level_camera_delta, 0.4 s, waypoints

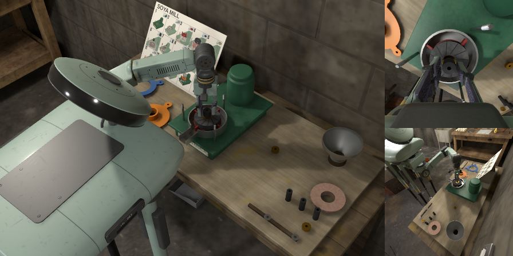R -1 1121 1168, 0 100 0, 99 0 -12, 36. Base. Camera 1285, -4 72 69, 100 5 0

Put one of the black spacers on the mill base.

R509450488499502501500 B500500500
